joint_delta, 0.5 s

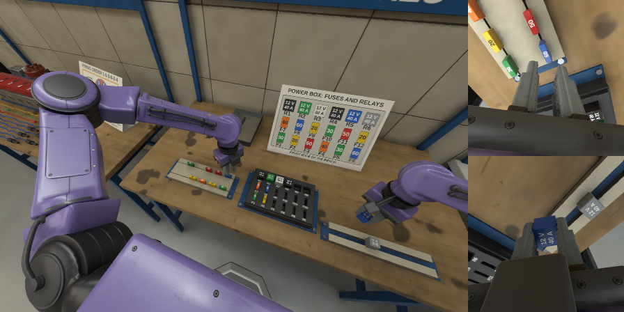R joints 139 53 29 116 -50 -76 102, 448 -281 103, -1 -1 -100, -60 -80 1, 27. L joints 123 44 48 115 -53 -76 -42, 453 185 90, 0 -1 -100, 85 -53 1, 22. Torso joints 733. Base. Head 22 51. Camera 121 29 623, 58 24 -78, 38 -92 0

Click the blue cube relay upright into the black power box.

R413184583366644620920473 L553617384498457513711500
